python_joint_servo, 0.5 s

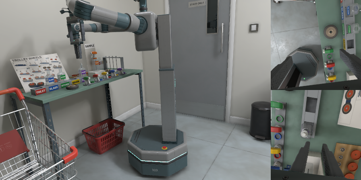R joints 93 7 -90 73 -87 91 1, 671 36 1059, 0 0 -100, 90 -43 0, 33. L joints 111 58 -86 113 -71 105 -57, 510 329 1217, 0 0 -100, 90 -43 0, 128. Torso joints 774. Base. Camera -223 1755 1222, 21 -94 -26, -98 -20 -8
right.servo_j([1.627, 0.125, -1.576, 1.274, -1.520, 1.587, 0.024])
right.gripper.move(0.033)
left.servo_j([1.935, 1.010, -1.508, 1.979, -1.243, 1.829, -1.000])
left.gripper.move(0.128)
torso.move(0.774)
base.move(0.000, 0.000, 0.000)

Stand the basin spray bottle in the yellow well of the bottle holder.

right.servo_j([1.643, 0.267, -1.568, 1.073, -1.526, 1.620, -0.623])
right.gripper.move(0.040)
left.servo_j([1.935, 1.011, -1.508, 1.979, -1.243, 1.829, -1.001])
